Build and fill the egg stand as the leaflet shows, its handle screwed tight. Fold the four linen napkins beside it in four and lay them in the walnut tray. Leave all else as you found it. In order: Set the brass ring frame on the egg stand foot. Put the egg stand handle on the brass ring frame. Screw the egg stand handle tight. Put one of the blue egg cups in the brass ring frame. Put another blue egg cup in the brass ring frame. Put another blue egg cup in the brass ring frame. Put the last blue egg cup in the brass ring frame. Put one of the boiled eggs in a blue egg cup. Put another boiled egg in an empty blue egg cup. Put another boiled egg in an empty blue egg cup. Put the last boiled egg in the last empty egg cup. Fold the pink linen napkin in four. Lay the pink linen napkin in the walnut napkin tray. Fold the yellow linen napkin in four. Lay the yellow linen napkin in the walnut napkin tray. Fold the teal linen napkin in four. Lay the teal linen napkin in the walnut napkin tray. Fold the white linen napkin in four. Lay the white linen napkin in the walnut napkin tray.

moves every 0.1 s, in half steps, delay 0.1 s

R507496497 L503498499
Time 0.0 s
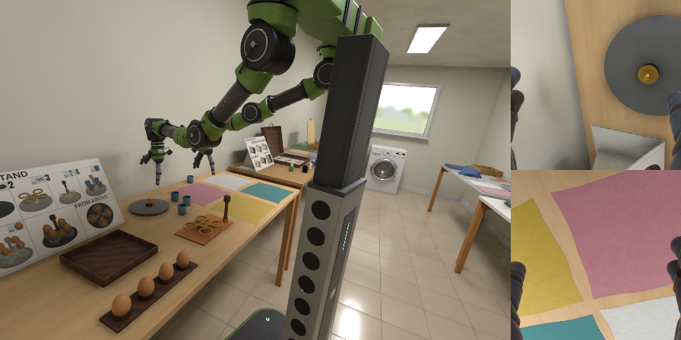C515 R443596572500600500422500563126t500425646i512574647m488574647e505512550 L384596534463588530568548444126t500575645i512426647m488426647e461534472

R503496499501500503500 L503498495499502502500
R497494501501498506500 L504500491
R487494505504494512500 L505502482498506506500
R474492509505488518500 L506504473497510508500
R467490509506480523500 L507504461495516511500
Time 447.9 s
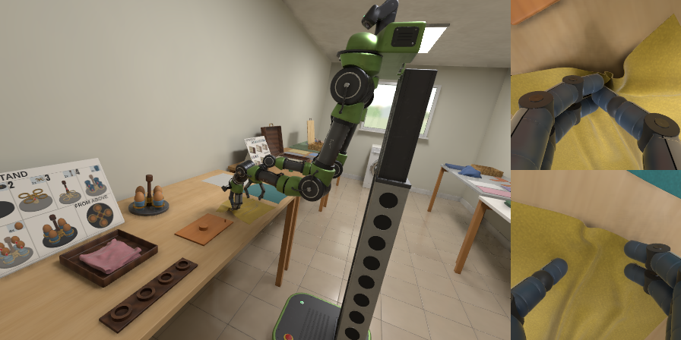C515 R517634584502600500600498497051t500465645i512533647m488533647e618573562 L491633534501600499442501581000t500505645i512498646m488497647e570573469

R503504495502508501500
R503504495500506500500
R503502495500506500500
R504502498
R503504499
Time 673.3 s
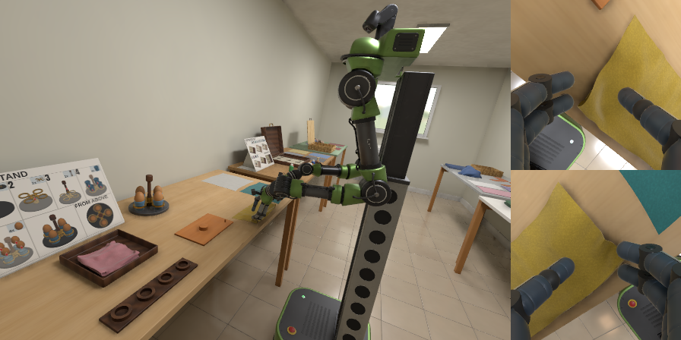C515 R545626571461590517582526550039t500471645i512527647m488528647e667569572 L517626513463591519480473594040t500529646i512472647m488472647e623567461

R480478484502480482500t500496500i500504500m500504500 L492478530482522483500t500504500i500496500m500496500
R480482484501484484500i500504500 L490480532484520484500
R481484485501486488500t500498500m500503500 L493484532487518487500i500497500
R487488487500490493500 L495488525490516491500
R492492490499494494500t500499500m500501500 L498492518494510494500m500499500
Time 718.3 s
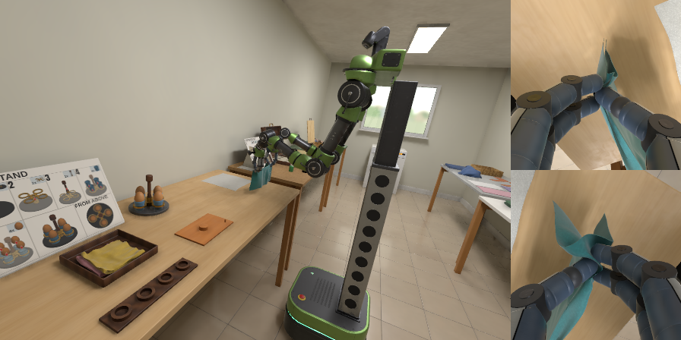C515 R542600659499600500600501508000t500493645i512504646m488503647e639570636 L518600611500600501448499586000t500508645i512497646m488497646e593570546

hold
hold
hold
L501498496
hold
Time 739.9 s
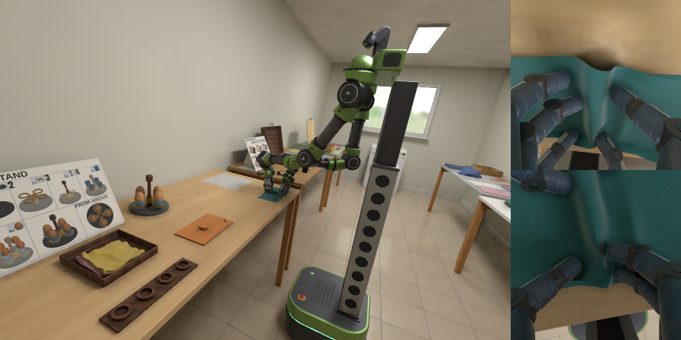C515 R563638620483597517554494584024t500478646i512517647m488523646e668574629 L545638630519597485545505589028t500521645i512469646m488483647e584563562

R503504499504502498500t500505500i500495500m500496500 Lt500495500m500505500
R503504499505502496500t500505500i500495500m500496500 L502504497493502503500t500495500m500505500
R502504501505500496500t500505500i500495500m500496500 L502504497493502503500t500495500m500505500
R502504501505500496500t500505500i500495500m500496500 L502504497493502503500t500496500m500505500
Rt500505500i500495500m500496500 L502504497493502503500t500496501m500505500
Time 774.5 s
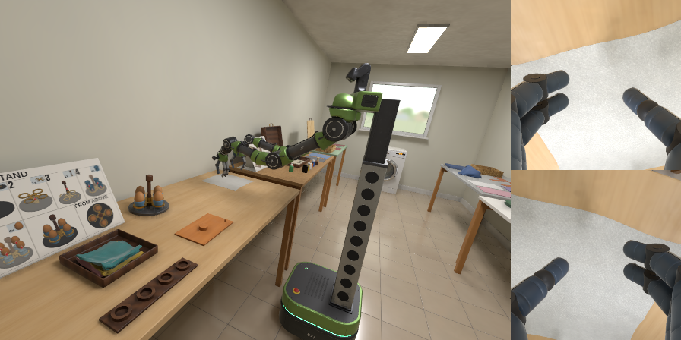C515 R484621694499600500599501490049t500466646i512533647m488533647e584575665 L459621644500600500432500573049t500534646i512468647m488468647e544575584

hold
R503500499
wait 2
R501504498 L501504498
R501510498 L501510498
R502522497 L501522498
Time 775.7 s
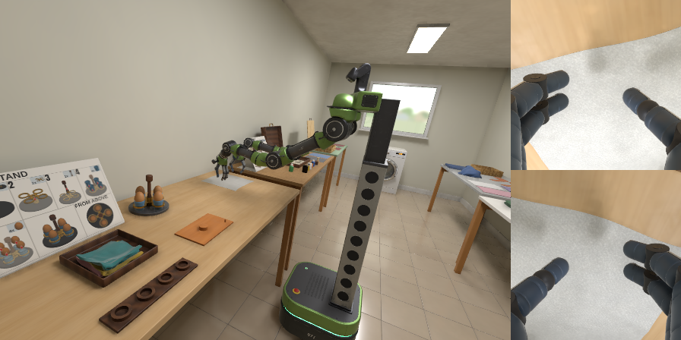C515 R483629693499600500599501490049t500466646i512533647m488533647e584575665 L459629644500600500432500573049t500534646i512468647m488468647e544575584

R501534496 L501534498
R501524498 L501524498
R501516498 L501514498
R503514499 L501512498
R504512498 L503510499
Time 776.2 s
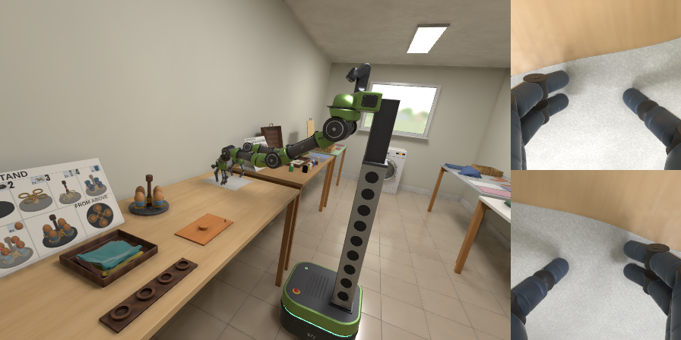C515 R483636693499600500599501490049t500466646i512533647m488533647e584575665 L458636644500600500431501572049t500534646i512468647m488468647e543574584

R504510498 L504510498
R504508498 L503506499
R503504499 L503504499
R503504499 L503504499i500499500
R503506499 L504506498
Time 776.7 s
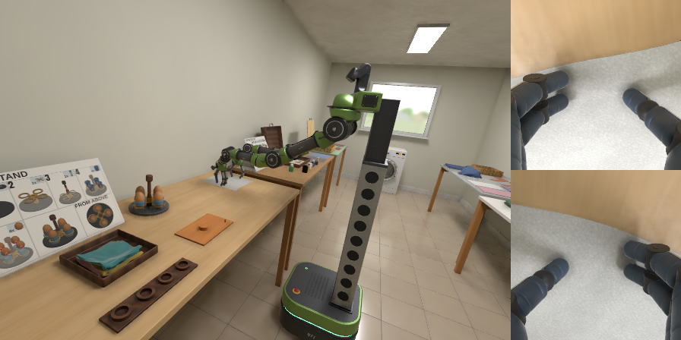C515 R483638693499600500599501490049t500466646i512533647m488533647e584575665 L458638644500600500431500572049t500534646i512468647m488468647e543573584

hold
Li500499500
Rm500500499 Lm500499500
Ri500500499 Li500498500
Lm500499500
Li500498500
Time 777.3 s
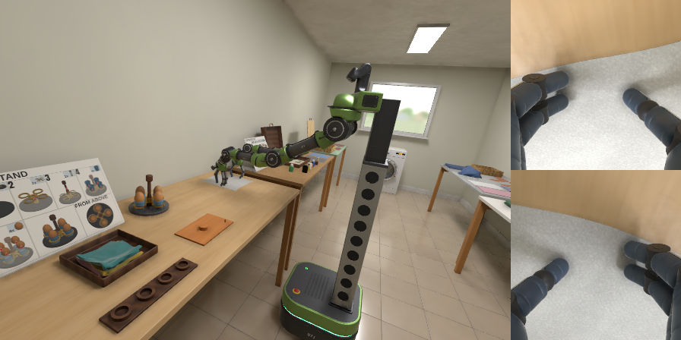C515 R483638693499600500599501490049t500466646i512533646m488533646e583574665 L458638644500600499431501572049t500534646i512468646m488467647e543573585

hold
Rt500499500i500500501m500500501 Lt500501500m500499500
hold
Rm500499501
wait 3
R503506499 Lt500501500i500498501m500499501
Ri500500501
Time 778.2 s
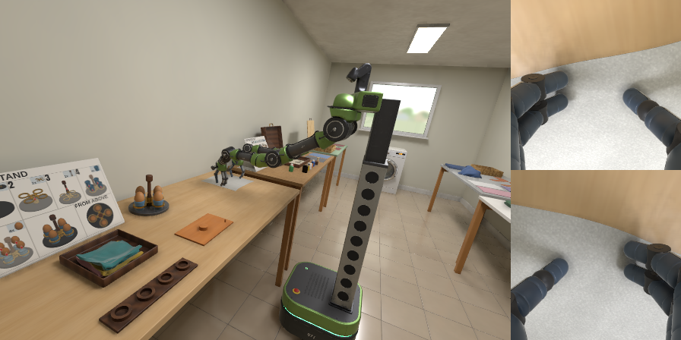C515 R483638693499600500599501490050t500466646i512533646m488533647e583574665 L458638644500600500431500572049t500534645i512467646m488467646e543573585

hold
R503506499501500503500 L503506499
hold
hold
Ri500499501 L504506498
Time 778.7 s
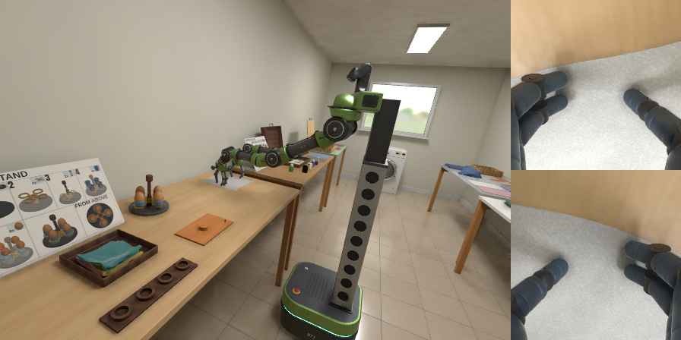C515 R483638693499600500599501490050t500466646i512533647m488533647e583574665 L458638644500600500431501572050t500534645i512467647m488467647e542572585

Rt500504500i500495500m500495500 Lt500496500i500503500m500504500
R504506498t500505500 Lt500495500i500505500m500505500
Rt500505500i500495500m500495500 Lm500505500
Rt500505500i500495500m500495500 L503506499t500495500i500505500m500505500
Rt500505500i500495500m500495500 Lt500495500i500505500m500505500
R502506497t500505500i500495500m500495500 L504506501t500495500i500505500m500505500
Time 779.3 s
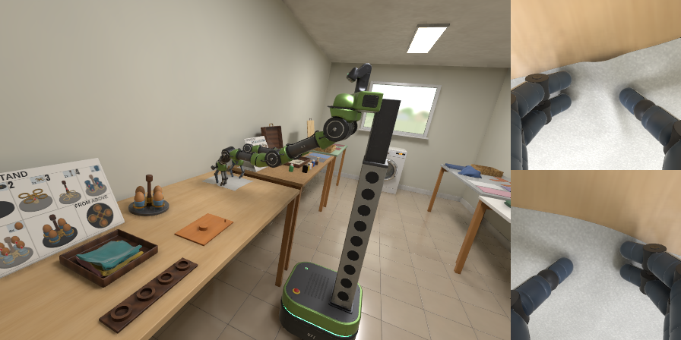C515 R483638693499600500599501490041t500471646i512529646m488529647e583575665 L458638644500600500431500572042t500530645i512470647m488471647e543572585

Rt500505500i500495500m500495500 Lt500495500i500505500m500505500
Rt500505500i500495500m500495500 Lt500495500i500505500m500505500
Rt500505500i500495500m500495500 Lt500495500i500505500m500505500
R502504497t500505500i500496500m500495500 Lt500495500i500505500m500505500
Rt500505500i500496500m500495500 L506506499t500496500i500504500m500505500
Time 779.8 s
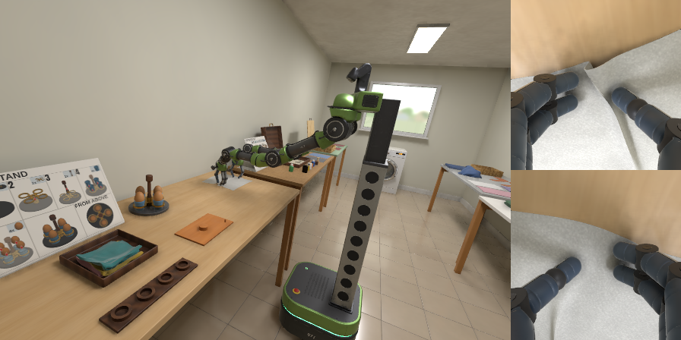C515 R483638693499600500599501490027t500479646i512523646m488522646e583575665 L458638644500600500431500572028t500522645i512477646m488477646e543572585

Rt500505500i500496501 Lt500496500i500504500m500505500
R502504497t500505500i500496501m500496501 Lt500496500i500504500m500504500
Rt500505500i500496500m500496500 L506506499t500496500i500504500m500504500
Rt500505500i500495500m500495500 Lt500496500i500504500m500504500
Rt500505500i500495500m500495500 Lt500496500i500504500m500504500
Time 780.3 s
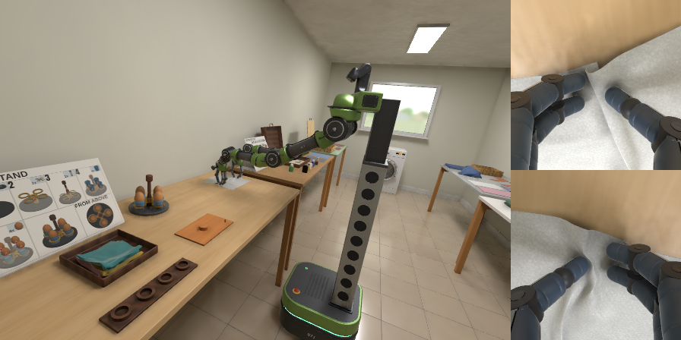C515 R483638692498600500599502490014t500486646i512517646m488516647e583575664 L458638645500600500431500572016t500517645i512483646m488483646e543573585

Rt500505500m500495500 Lt500496500i500504500m500504500
R502504497t500505500i500496500m500495500 L506504499t500496501i500504501m500504501
Rt500505500i500496500m500495500 Lt500496501i500504501m500504501
Rt500505500i500496500m500495500 Lt500496500i500504500m500504500
Rt500505500i500496500m500495500 Lt500494500i500505500m500506500
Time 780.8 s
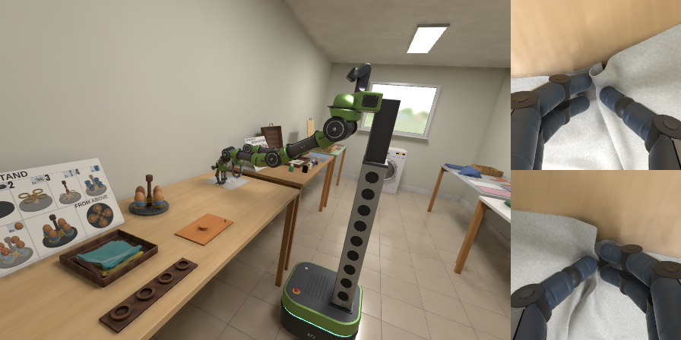C515 R482638692498600500599502490001t500493646i512511646m488510647e583575664 L458638645500600500431500572006t500512646i512488647m488488647e543573585

Rt500505500i500495500m500494500 L504506498t500494500i500505500m500506500
Ri500495500m500494500 Lt500494500i500505500m500506500
Rt500501499i500495500m500496499 Lt500493500i500505500m500506500
Ri500494500m500498499 Lt500494499i500506500m500507499
Ri500493499 Lt500497498i500502499m500502499
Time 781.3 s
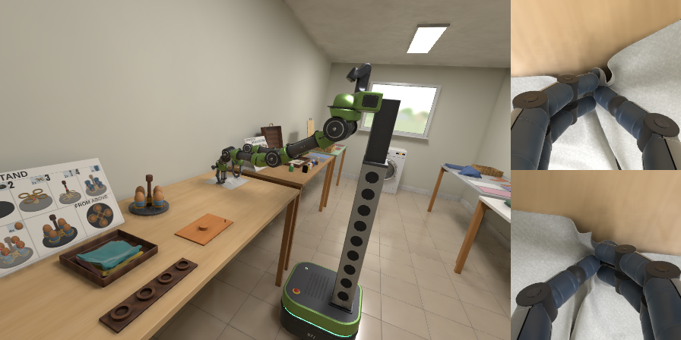C515 R482638692498600500599502490000t500495647i512507647m488507648e583575664 L458638645500600500431500572000t500506647i512494647m488494647e543572585

Rt500509496i500495497m500493497 Lt500487494i500509496m500510496
Rt500518491i500489494m500486494 Lt500478488i500516492m500516492
Rt500525485i500483490m500480490 Lt500473484i500520489m500521489
Rt500526484i500482490m500479489
Li500518490
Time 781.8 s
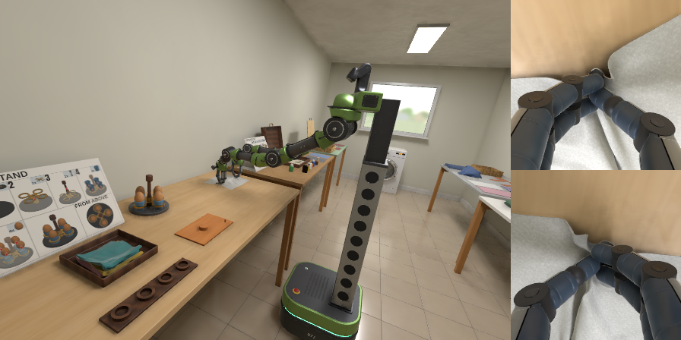C515 R482638692498600500599502490000t500496646i512504646m488506647e583575664 L458638645500600500431500572000t500502645i512498646m488497647e543572585

Rt500523486 Lt500478486
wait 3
R504502498 Lt500485490i500511494m500512493
R504498498 Lt500507498i500492499m500492498
R504496498 Lt500523501i500476501m500478501
R504492498 Lt500529502i500470501m500472501
R502488497 Lt500531502i500470501m500470501
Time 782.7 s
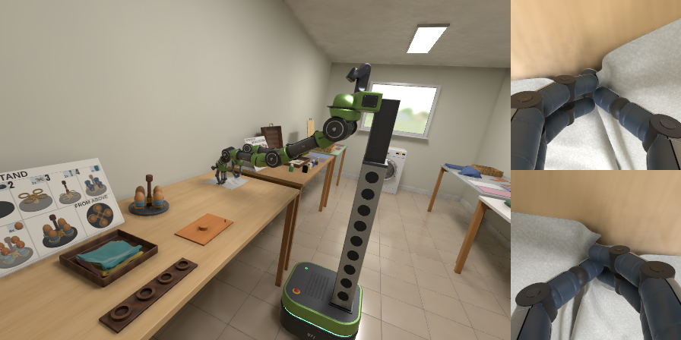C515 R482638692498600500599502490000t500498644i512502645m488506647e583575664 L458638645500600500431500572006t500512644i512488645m488488645e543573585

R502486497 Lt500525500i500475500m500474500
R502486497 Lt500518499i500482499m500480499
R502488497 Lt500512499i500487499m500486499
R501488498 Lt500504500i500495500m500494500
R501490498 Lt500486499i500510500m500510500
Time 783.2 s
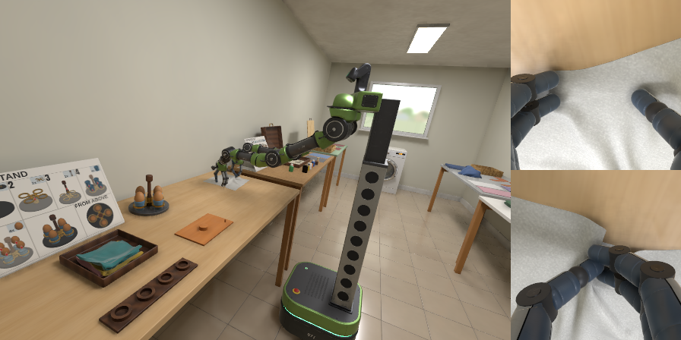C515 R482636691498600500599502490000t500499644i512502645m488506647e584575664 L458638645500600500431500572066t500542644i512458645m488459645e543572585

R501490498 Lt500475496i500520499m500520499
Lt500471493i500524497m500524497
Lt500479494i500519497m500519497
Lt500491499i500511499m500511499
Lt500500503i500504501m500504501
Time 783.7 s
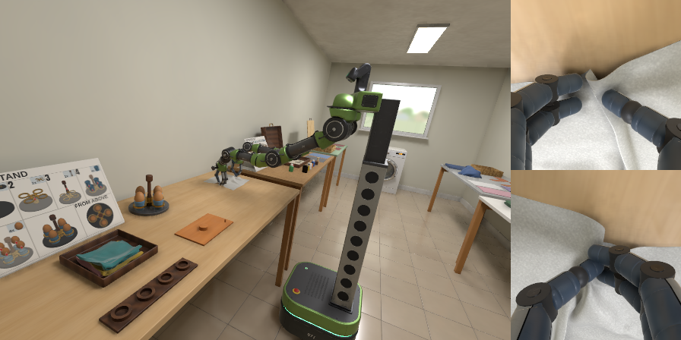C515 R482635691498600500599502490000t500499644i512502645m488506647e584575664 L458639645500600500431501572013t500512639i512482643m488482643e543573585

L502498497t500504504i500500502m500500502
Lt500504504i500499502
Lt500503503i500498502m500498502
Lt500503502
R503498499
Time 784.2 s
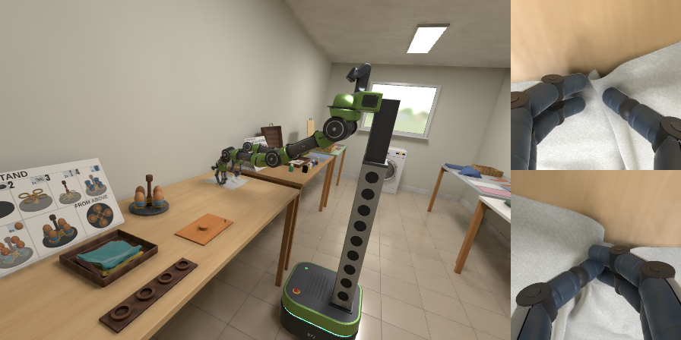C515 R482634691498600500599502490000t500499644i512502645m488506647e584575664 L458639645500600500431500572014t500515643i512483645m488484645e543573585

Li500499501
hold
Lt500503501i500498501m500498501
hold
hold
Lt500503501
hold
hold
Lt500502501
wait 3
L504498498
Rt500521487i500486492m500480490 L504494498t500502501i500498501m500498501
Rt500507494i500498497m500493495 L504492498t500508502i500492502m500492502
Rt500484501i500518502m500518500 L503492499t500518501i500482501m500482501
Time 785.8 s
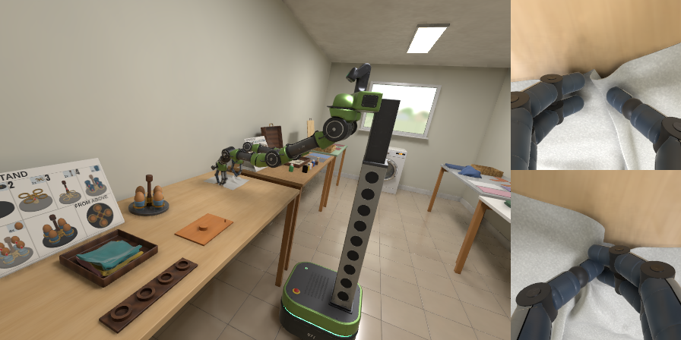C515 R482635691498600500599502490000t500499644i512502645m488506647e584575664 L458638645500600500431500572020t500519645i512482646m488482646e543573585

R503498499t500464502i500539502m500532500 L502490501t500524500i500476500m500476500
R503500499t500456502i500537502m500533501 L499488504t500520499m500480499
R500500500t500469501i500527500m500525500 L499486504
R500500500t500485499i500513499m500513499 L499486504t500505500
R500500500498500499500 L501488503i500498500
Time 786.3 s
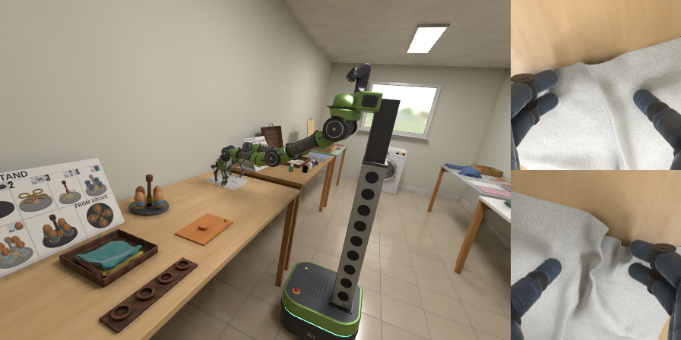C515 R482635692498600500599502490065t500457646i512540647m488540647e583575664 L458636646500600500431500572070t500544645i512458647m488457647e542572585

L501490503
hold
hold
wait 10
R504502498 L504502498
R504508498 L504508498
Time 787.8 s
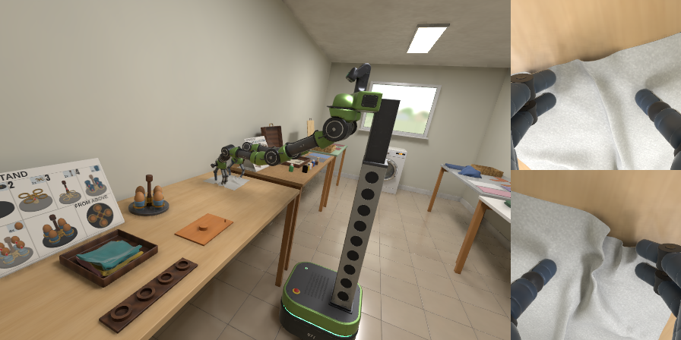C515 R482635692499600499599501490071t500455645i512544647m488544647e583574664 L457635646500600500431500572072t500545646i512457647m488456646e542570586

R504512498 L504512498
R503512499 L503512499
R503510499 L503508499
R503508499 L504508498
R503506499 L504506498
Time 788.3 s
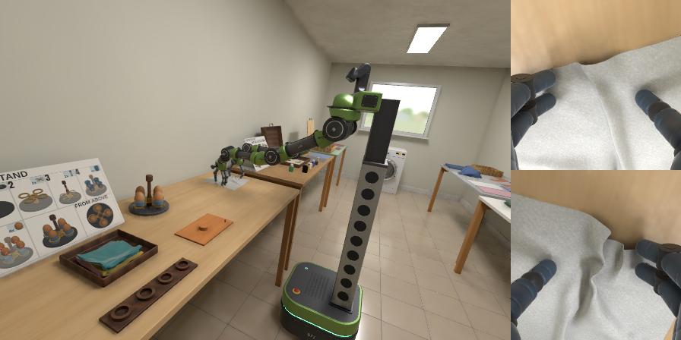C515 R482638692499600499599501490071t500455645i512544647m488544647e583573664 L457638646500600500431501572072t500545646i512457647m488456646e541570586

hold
hold
Rt500498500i500503500m500503500 Lt500502500i500497500m500498500
Lt500503500i500496500
Rt500498500i500504500m500504500 Li500496500
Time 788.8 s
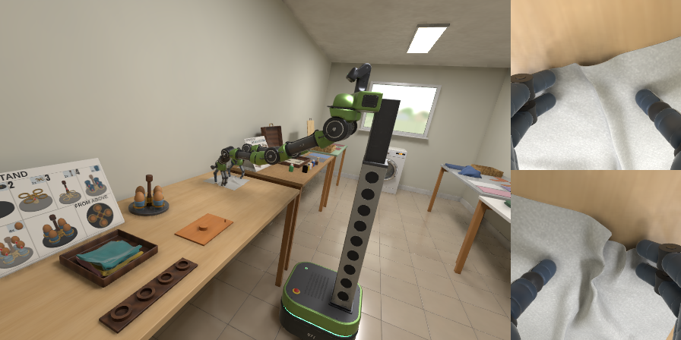C515 R481638692499600499599501490073t500454645i512544647m488544646e582573664 L457638646500600500431500572073t500546646i512456646m488455646e541569587

Lt500503500i500496500m500498500
Rt500497500i500506500m500505500 Lt500504499i500494500m500496500
Rt500497500i500506500m500505500 Lt500504499i500494500m500495500
Ri500506500m500505500 Lt500503500
Lt500500501i500496500m500496500
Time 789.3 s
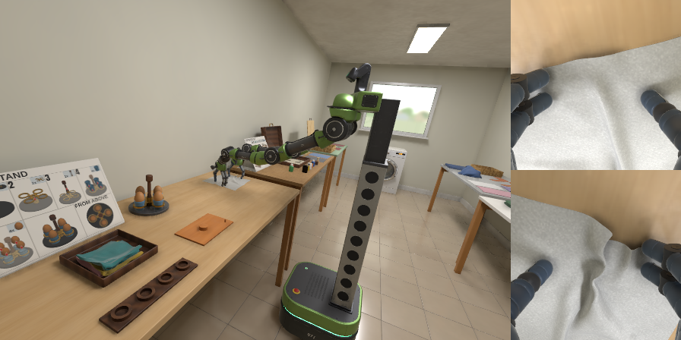C515 R481638692499600499599501490081t500451645i512549647m488549646e582573664 L457638646500600500431501572083t500551645i512450646m488452646e541569587

Rt500497500i500505500m500505500 Lt500502501i500495501m500495501
Lt500501500m500495500
R504502498t500495500i500506499m500506500 Lt500504500i500494500m500493500
Ri500505499m500505500
Rt500495500i500507499m500506500 Lt500505500i500494500
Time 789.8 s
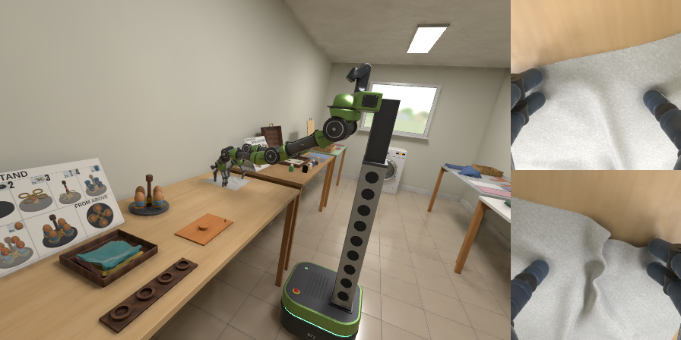C515 R481638692499600499599501490091t500447645i512555646m488555646e582573664 L457638646500600499431501572092t500554646i512445647m488445647e541569587

Ri500502500m500505500 Li500495500m500499500
Ri500499501 Lt500504500
Lm500501500
Rt500497500i500501501m500503500 Lt500504500i500496499m500498500
hold
Rt500495500i500504500m500504500 Lt500506499i500494499m500495500
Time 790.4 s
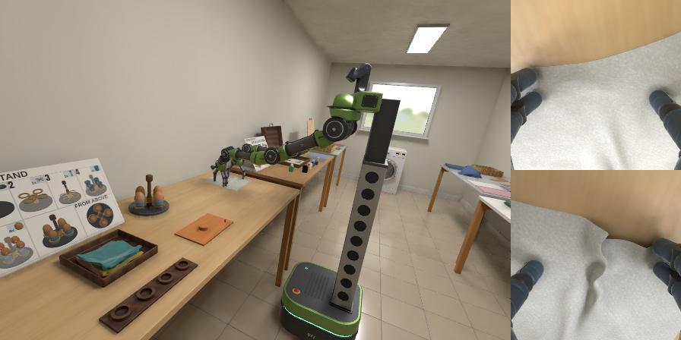C515 R481638692499600499599501490100t500442646i512558647m488561646e582573664 L457638646500600499431501572101t500559646i512439646m488442647e541569587

Ri500504500m500501500 Li500499500m500495500
Ri500505500m500499500 Lt500505500i500501501m500495500
Lt500501500m500496500
Rt500497500i500506499m500501500 Lt500499501
Rm500502500 Lm500499500
Ri500505499 Lt500494501i500505501m500505501
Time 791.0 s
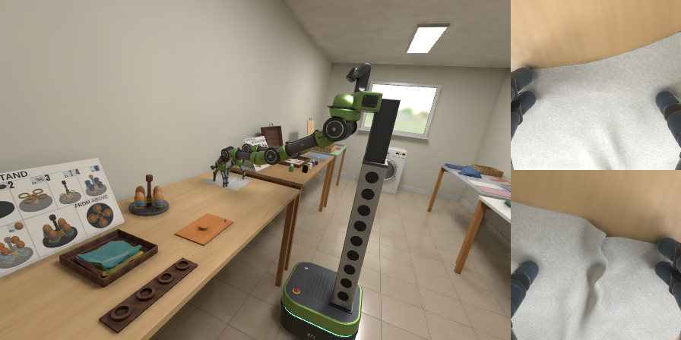C515 R481638692499600499599501490108t500437646i512563647m488562646e582573664 L457638646500600500431501572111t500564645i512437647m488437647e541569586

Ri500501500m500502500 Lt500489501i500508501m500509501
Rt500497500i500501500m500504500 Lt500485502i500512502m500513502
Ri500500501m500504500 Li500510501m500511501
Rt500498500m500504500 Lt500494500m500507500
Lt500499499i500503499m500503499
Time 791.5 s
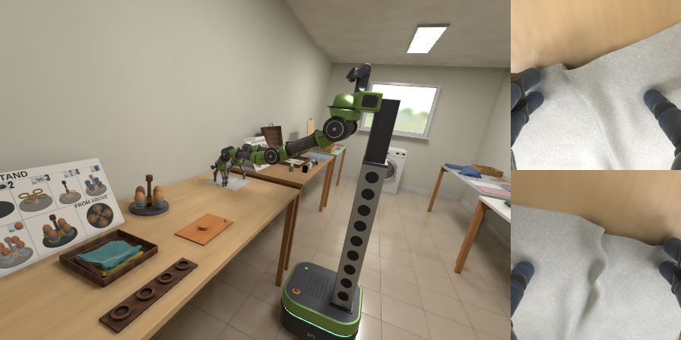C515 R482639691499600499599501490117t500433645i512567646m488567646e582573664 L457638646500600500431500572090t500552647i512445648m488446648e541569586

Ri500499500 Lt500501499
Rm500500501 Lt500501499i500502499m500501499
Rm500499501 Li500502500
Ri500499500
Rm500498500 L504502498i500502500m500502500
hold
Rm500498500
R503500499502500501500m500497500
hold
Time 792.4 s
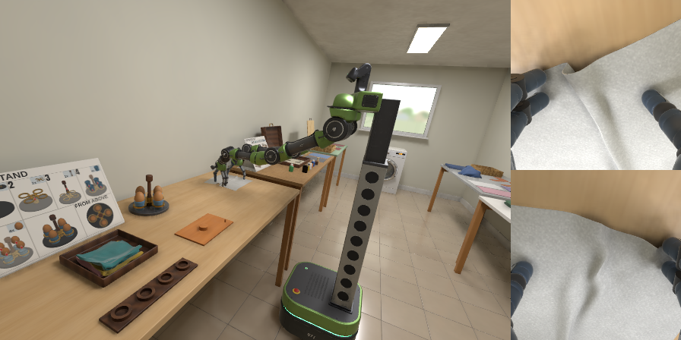C515 R482639691499600499599500490118t500432645i512566646m488568646e582573664 L457638646500600500431501572086t500552646i512448646m488449646e541569586

Rm500497501
hold
Rm500497501
Lm500501500
Lm500500501
R503502499m500497501 Lt500503500i500498500m500497500
hold
Lt500504500i500497500m500496500
hold
Rt500497500i500503500m500499501 Lt500505499i500495500m500494500
Lt500505499i500495500
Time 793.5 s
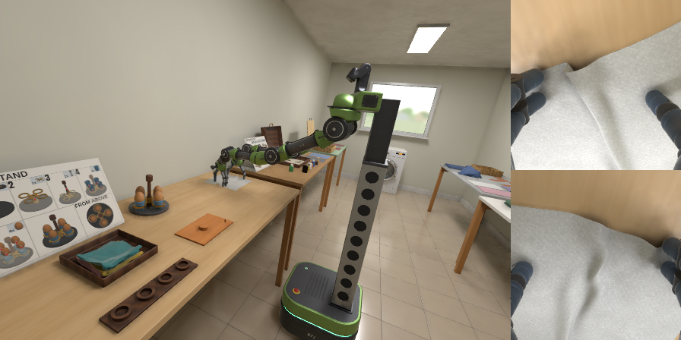C515 R482639692500600500599500490117t500432645i512566646m488567646e582573664 L457638646500600500431501572092t500555646i512446646m488446647e541569587

Rt500497500m500500501 Li500495500m500495500
R503504499t500499500m500500501 Lt500501500
Rt500498500i500502500m500503501 Lt500501501i500495500m500495500
Rm500503501
Rm500503501
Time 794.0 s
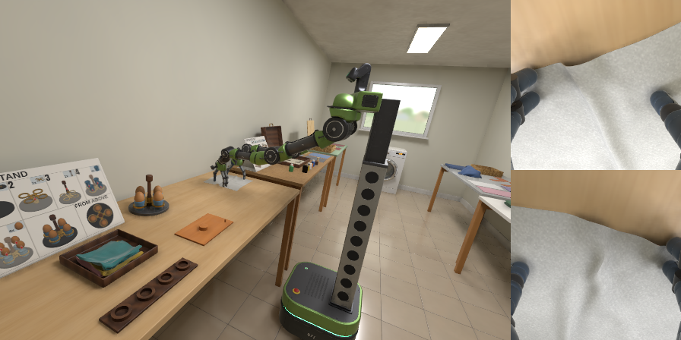C515 R481639692500600500599500490125t500428645i512570646m488570647e582572664 L457638646501600499431501572103t500560645i512440647m488440647e541569587

Li500499500m500499500
Rt500498500i500502500m500502500 Lt500503500i500497500m500497500
Lt500504500i500498500
Lt500507500i500495500m500495500
L504502498t500506499m500497499
Rm500499500 Lt500507499i500495500m500495499
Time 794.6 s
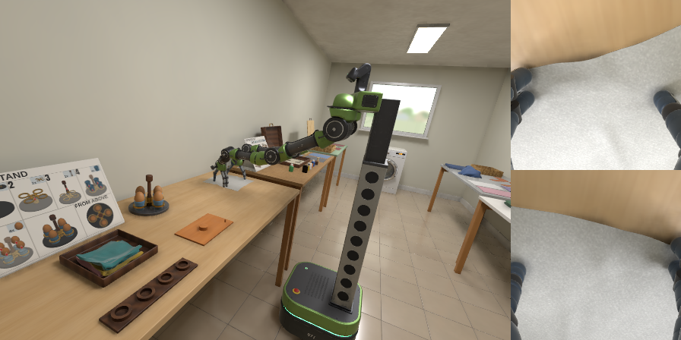C515 R481639692500600500599500490126t500425645i512573646m488575647e582572664 L457638646500600500431500572112t500564646i512435647m488435647e541569586

hold
Rm500498500 Lt500504499m500498500
Lt500501500m500502501
Ri500500501 Lt500494502i500504501m500506502
Lt500488503i500508502m500510502
Rm500497501 Lt500483503i500512502m500513502
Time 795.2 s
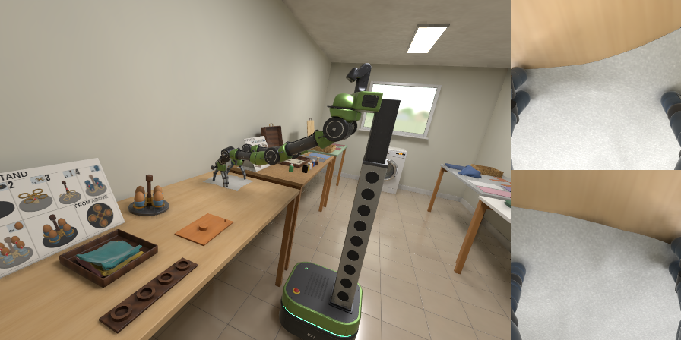C515 R482639692500600500599500490126t500425645i512574646m488575646e582572664 L457639646500600500431500572120t500569645i512432647m488432647e541569586

Lm500510502
Lt500492501i500506501m500506501
Ri500499500m500497501 Lt500498500i500503500m500503500
Lt500502499i500500499m500501499
Lt500503499i500499499m500499499
Lt500503499
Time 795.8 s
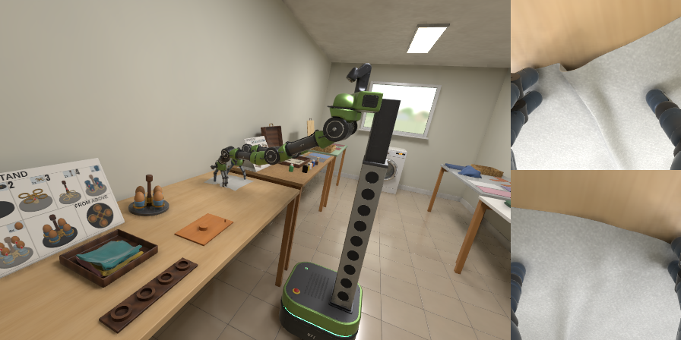C515 R482639692500600500599500490126t500425645i512574646m488574646e582572664 L457638646500600500431500572098t500557647i512441648m488442647e541569586

R503498499m500497502 L504500498
R503494499i500498501 L504494498t500502499
R503488499 L504488498
R504482498i500499500 L504482498i500499499
R504484498 Lt500506499i500496499m500494499
R504488498i500501499m500501499 L504488498t500508499i500494499m500492499
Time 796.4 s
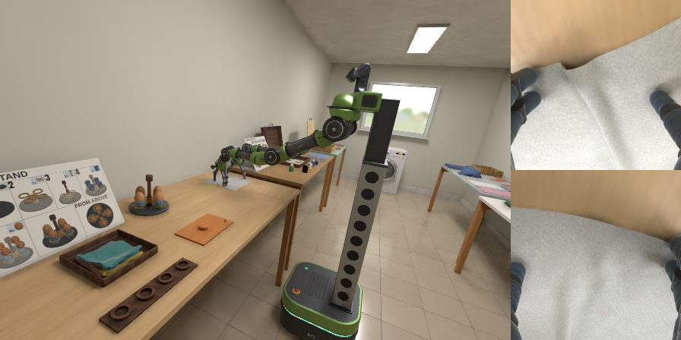C515 R481638692499600500599501490126t500425645i512572647m488572648e582573664 L457637646500600500431501572102t500559646i512440647m488442647e542570586

Ri500501500m500502499 Lt500507500
Rt500505500i500496500m500498499 Lt500495500i500505500m500505500
Rt500513500i500488500m500490499 Lt500487500i500513500m500512500
Ri500488500m500489499 Lt500488500m500512500
Rt500512500i500489500m500490500 Lt500489500i500512500m500512500
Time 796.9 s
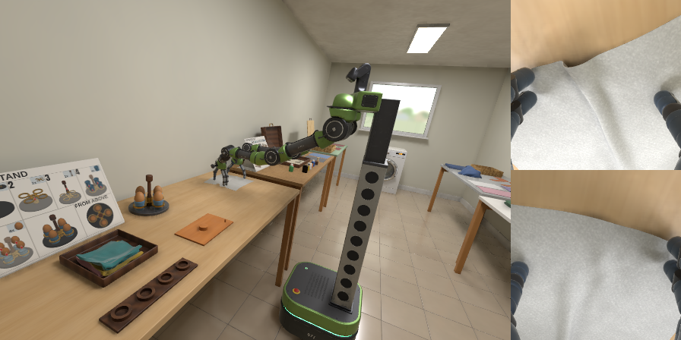C515 R482636692499600500599501490120t500430646i512568647m488568647e583574664 L457636646500600500431500572102t500560646i512441647m488441647e542570586

Rt500512500i500489500m500489500 Lt500488500i500512500m500512500
Rt500512500i500489500m500488500 Lt500488500i500512500m500512500
Rt500512500i500489500m500489500 Lt500488500i500512500m500512500
Rt500512500i500489500m500489500 Lt500488500i500512500m500512500
Rt500512500i500489500m500488500 Lt500499500i500501500m500501500
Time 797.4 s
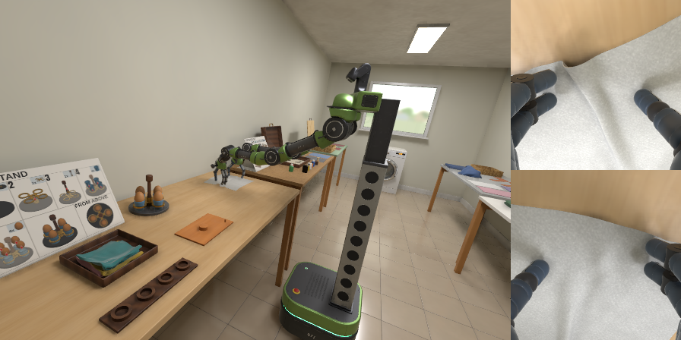C515 R482636692499600500599501490084t500449646i512551647m488551647e583574664 L457636646500600500431500572067t500543646i512459646m488458647e542570586

Rt500512500i500489500m500489500 Lt500493499i500506500m500506500
Rt500511500i500488500m500488500 Lt500496500i500503500m500503500
Rt500503500i500498500m500498500 Li500505500m500505500
Rt500511498i500492499m500491499 Lt500497500i500502500m500502500
Rt500501500i500499500m500499500 Lt500488497i500509498m500509498
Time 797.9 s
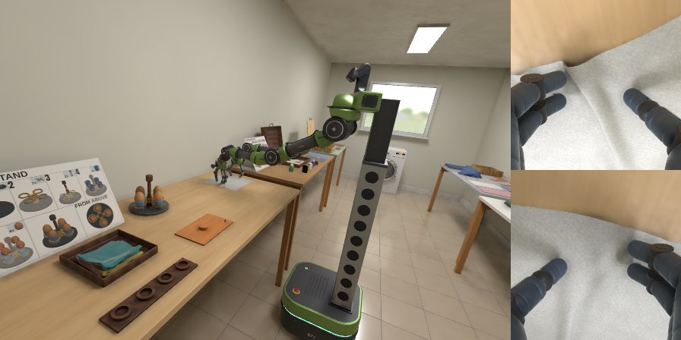C515 R482636692499600500599501490053t500465646i512536647m488536647e583574664 L457636646500600500431500572050t500534645i512467647m488466647e542570586

Rt500510498i500491499m500492499 Lt500499500i500502500m500502500
Rt500498501i500498500m500498500 Lt500494499i500505499m500505499
Lt500505501i500497501m500498501
Rt500496501
R503496499 L507496497
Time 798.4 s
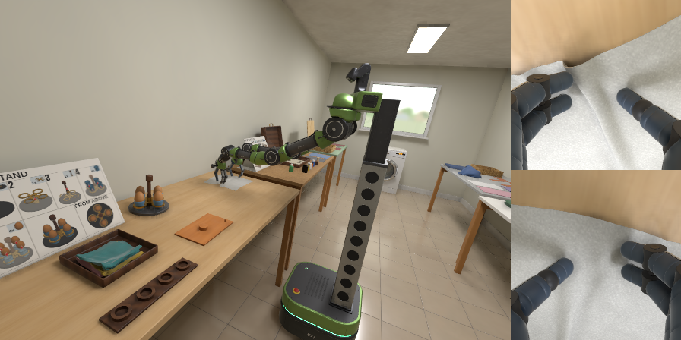C515 R482636692499600500599501490044t500470645i512530646m488531646e583574664 L457636646500600500431500572039t500528645i512472646m488471646e542570586

R503496499500498500500
R503494499 L507496497
L507494497
R504494501 L508494496
L508494496
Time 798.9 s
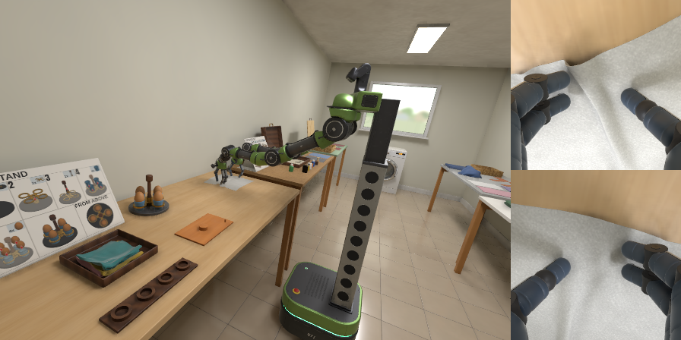C515 R481636692499600500600501491046t500468646i512531646m488531646e582573664 L458636646500600500431500572045t500532645i512469647m488469647e542571586

R506494499500498500500 L508494496
R504494498 L508494496
R503492499 L508494496
R503492499 L508494496
R504492501500498500500
